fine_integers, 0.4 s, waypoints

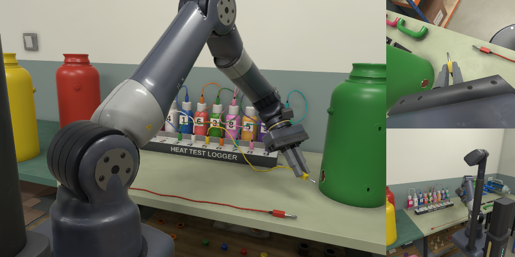R 461 -331 85, -40 -51 -76, -69 72 -12, 12. Base. Camera -308 -289 375, 92 31 -25, 32 -95 2
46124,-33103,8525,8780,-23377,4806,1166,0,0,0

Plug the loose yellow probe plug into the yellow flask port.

52642,-29376,18538,6558,-28008,7084,0,0,-5,-1
